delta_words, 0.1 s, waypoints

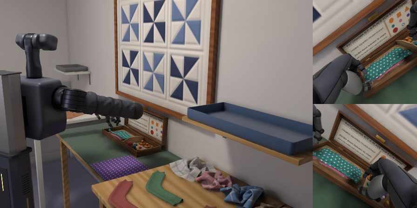R -259 567 1811, 14 96 23, 77 -25 58, 12, tips 15 28 124, 15 66 125, 7 43 75, -10 40 66, -21 39 60. L -355 568 1969, 27 96 2, -86 25 -44, 12, tips 15 -28 124, 16 -66 126, 6 -43 74, -10 -40 66, -21 -39 60. Base. Camera 705, 0 23 97, 100 -1 0

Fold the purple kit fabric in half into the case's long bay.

R right 2 near 1 tipaway 0 open 1t500500500i499501500m500500500r500500499l500500500 L right 1 open 1t500499500i500500500m500500500r500500500l499500500 B500500464
